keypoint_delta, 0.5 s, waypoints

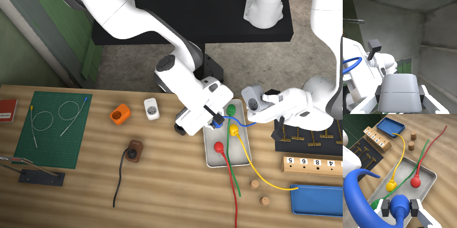R 77 927 368, 56 73 -40, -74 23 -63, 33. L 194 809 378, -87 -50 4, 50 -87 -2, 49. Camera 1083, -8 92 40, 100 9 0

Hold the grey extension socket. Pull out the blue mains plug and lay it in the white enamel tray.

R518571514456515462507491501 L500500500495508500505491500
